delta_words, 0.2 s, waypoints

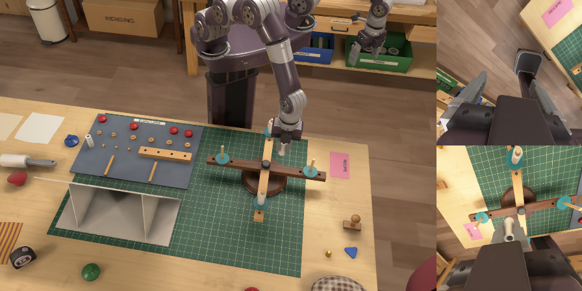R 212 1069 842, -1 100 1, -98 -2 19, 21. L 552 998 1222, 0 100 0, -91 0 -42, 94. Base. Camera 1311, -1 78 62, 100 1 0

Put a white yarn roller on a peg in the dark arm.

R right 61 up 9 tipaway 0 close 21 L right 0 tipaway 0 B500500500
